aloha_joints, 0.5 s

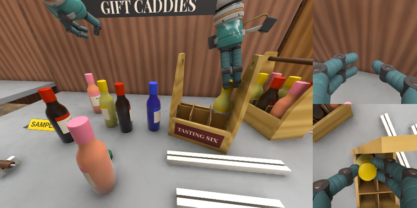R joints 107 47 -99 78 106 -91 -106, 506 -205 194, -15 -26 -95, -91 42 2, 17, tips 0 -16 145, 12 17 146, -12 20 147. L joints 91 71 -79 107 -149 60 -5, 660 262 332, 91 9 -40, 10 -99 0, 22, tips 0 20 145, 12 -19 147, -12 -19 146. Torso joints 481. Base. Head 2 29. Camera 200 2 283, 88 2 -48, 3 -100 0
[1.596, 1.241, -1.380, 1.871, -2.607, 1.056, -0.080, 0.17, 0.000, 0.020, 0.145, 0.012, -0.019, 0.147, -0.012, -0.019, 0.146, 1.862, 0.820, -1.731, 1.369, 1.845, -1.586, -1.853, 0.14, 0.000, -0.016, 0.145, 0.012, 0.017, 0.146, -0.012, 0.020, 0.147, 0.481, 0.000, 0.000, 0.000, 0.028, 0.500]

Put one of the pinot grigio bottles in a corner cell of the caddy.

[1.592, 1.239, -1.382, 1.869, -2.608, 1.054, -0.079, 0.17, 0.000, 0.020, 0.145, 0.012, -0.019, 0.147, -0.012, -0.019, 0.146, 1.853, 0.816, -1.730, 1.365, 1.840, -1.584, -1.854, 0.02, 0.000, 0.005, 0.135, 0.012, 0.001, 0.139, -0.012, -0.001, 0.138, 0.482, 0.000, 0.000, 0.000, 0.026, 0.500]
